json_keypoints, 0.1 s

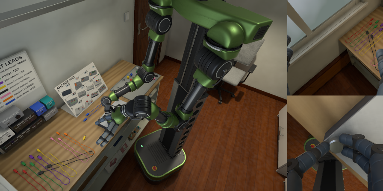R 460 -134 61, -1 -1 -100, -6 -100 1, 14, tips 0 -16 145, 12 14 145, -12 16 146. L 597 167 522, 85 5 -53, -16 -93 -34, 126, tips 0 75 145, 12 -75 147, -12 -74 146. Base. Camera 658 595 1184, -38 -59 -72, -88 48 7
{"right": {"points": [460.4, -133.5, 181.2, 460.6, -116.9, 61.1, 458.6, -151.3, 61.3], "thumb": [0.0, -16.4, 144.6], "index": [11.5, 14.4, 145.3], "middle": [-11.5, 15.9, 145.9]}, "left": {"points": [495.5, 160.7, 584.9, 586.0, 98.7, 497.1, 608.9, 234.3, 546.6], "thumb": [0.0, 75.1, 145.3], "index": [11.5, -74.5, 146.6], "middle": [-11.5, -74.3, 146.1]}, "base": [0.0, 0.0, 0.000]}

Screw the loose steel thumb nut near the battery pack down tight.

{"right": {"points": [459.3, -134.2, 181.6, 464.4, -126.0, 61.5, 454.1, -143.5, 61.6], "thumb": [0.0, 3.2, 135.8], "index": [11.5, 1.5, 139.7], "middle": [-11.5, 2.5, 140.8]}, "left": {"points": [495.5, 160.2, 585.1, 585.8, 98.3, 497.2, 608.8, 233.8, 546.7], "thumb": [0.0, 74.5, 145.2], "index": [11.5, -74.4, 146.7], "middle": [-11.5, -74.3, 146.2]}}
